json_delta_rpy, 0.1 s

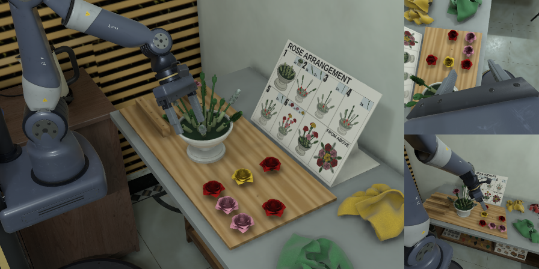R 384 -202 1075, 10 -51 -86, -92 -38 12, 76. Base. Camera -77 -1223 1841, 35 73 -58, 88 -47 -6

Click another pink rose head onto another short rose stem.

{"arm": {"position": {"x": 1.3, "y": -20.6, "z": -11.7}, "rotation": {"roll": 0.8, "pitch": -0.7, "yaw": -3.5}}}
